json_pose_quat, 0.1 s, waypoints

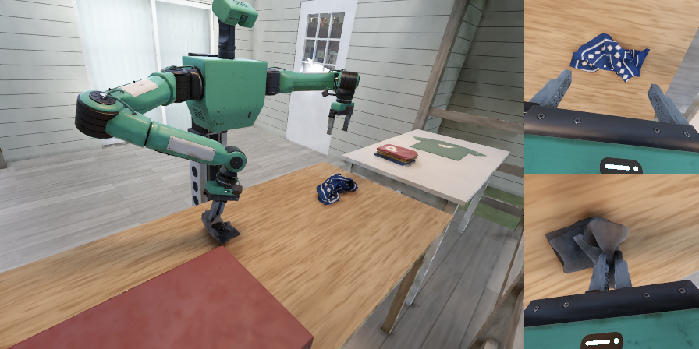R 471 -322 880, -3 -32 -95, -9 -94 32, 9. L 475 310 1091, -1 0 -100, 0 100 0, 110. Base. Camera 1084 -690 1391, -66 61 -44, 65 75 7
{"right": {"position": [0.471, -0.322, 0.880], "rotation": [0.162, 0.986, -0.045, -0.008], "gripper": 0.009}, "left": {"position": [0.475, 0.310, 1.091], "rotation": [0.003, -0.001, -1.000, 0.002], "gripper": 0.110}, "base": [0.000, 0.000, 0.000]}

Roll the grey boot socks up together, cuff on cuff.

{"right": {"position": [0.475, -0.297, 0.876], "rotation": [0.247, 0.968, -0.044, -0.010], "gripper": 0.005}, "left": {"rotation": [0.003, -0.001, -1.000, 0.003]}}
